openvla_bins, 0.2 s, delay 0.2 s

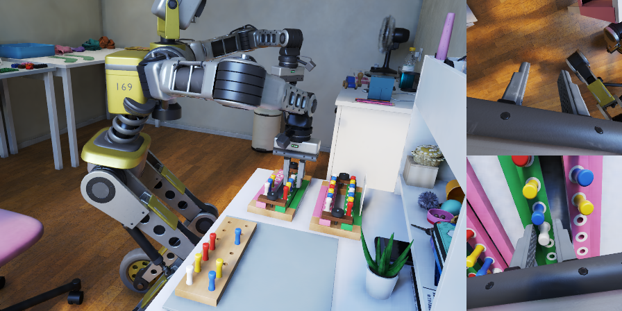R 157 68 987, -5 93 35, -93 -17 32, 23. L 175 -183 1277, -6 93 35, -81 16 -56, 39. Base. Camera 448, 5 -94 -35

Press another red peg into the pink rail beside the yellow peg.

123 113 112 128 128 128 54 128 128 128 128 128 128 91 128 128 128
